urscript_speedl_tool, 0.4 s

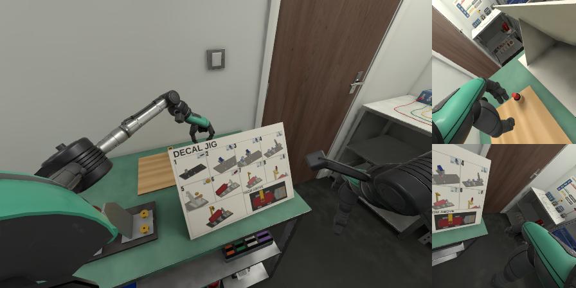R 265 349 225, 0 100 0, 50 0 87, 96, tips 15 -12 123, 21 106 124, 4 106 125, -13 107 122, -28 104 102. L -68 426 594, -1 100 0, -95 0 -31, 37, tips 15 -21 124, 24 -73 125, 7 -73 126, -10 -40 66, -21 -39 59. Base. Head 30 34. Camera 584, -1 60 80, 100 2 0

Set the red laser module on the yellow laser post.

speedl(in_tool([0.000, 0.000, 0.000, 0.00, 0.00, 0.00]), a=5) # right
rq_move(0) # right
set_thumb([0.000, 0.000, 0.000]) # right
set_index([0.000, 0.000, 0.000]) # right
set_middle([0.000, 0.000, 0.000]) # right
set_ring([0.000, 0.000, 0.000]) # right
set_little([0.000, 0.000, 0.000]) # right
speedl(in_tool([0.000, 0.000, 0.000, 0.00, 0.00, 0.00]), a=5) # left
rq_move(157) # left
set_thumb([0.000, 0.000, 0.000]) # left
set_index([0.000, 0.000, 0.000]) # left
set_middle([0.000, 0.000, 0.000]) # left
set_ring([0.000, 0.000, 0.000]) # left
set_little([0.000, 0.000, 0.000]) # left
set_base([0.093, -0.086, -0.075])
set_head([0.00, 0.00])
